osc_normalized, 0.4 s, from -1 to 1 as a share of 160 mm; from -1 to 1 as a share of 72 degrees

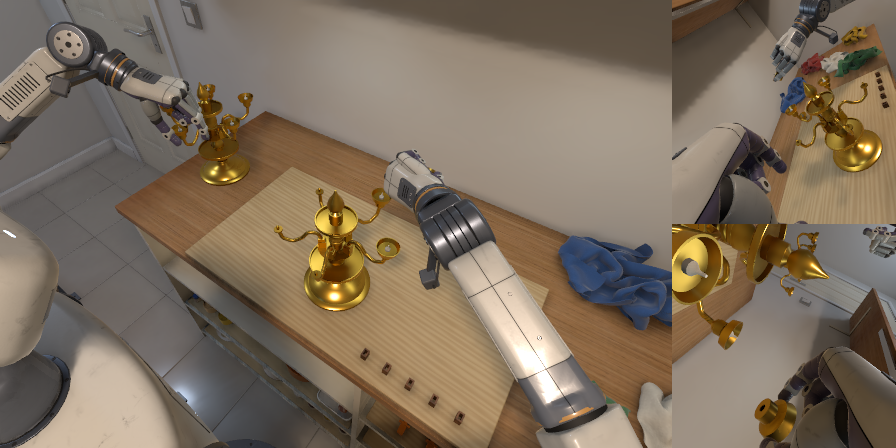R 629 -108 1181, 95 10 -28, -12 99 -4, 23, tips 15 20 124, 16 72 126, 6 45 63, -10 42 56, -22 42 51. L 452 302 1194, 13 -27 -95, -43 85 -30, 33, tips 15 -14 125, 15 -80 126, 6 -44 74, -10 -40 65, -21 -39 60. Base. Camera 131 -288 1603, 54 40 -74, 59 -81 -1

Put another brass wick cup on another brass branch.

[-0.380, 0.420, 0.079, 0.000, -0.128, -0.087, 0.83, 0.000, 0.000, 0.000, 0.000, 0.000, 0.000, 0.000, 0.000, 0.000, 0.000, 0.000, 0.000, 0.000, 0.000, 0.000, 0.000, 0.000, 0.000, 0.000, 0.000, 0.000, 0.31, 0.000, 0.000, 0.000, 0.000, 0.000, 0.000, 0.000, 0.000, 0.000, 0.000, 0.000, 0.000, 0.000, 0.000, 0.000, 0.000, 0.000, 0.000]
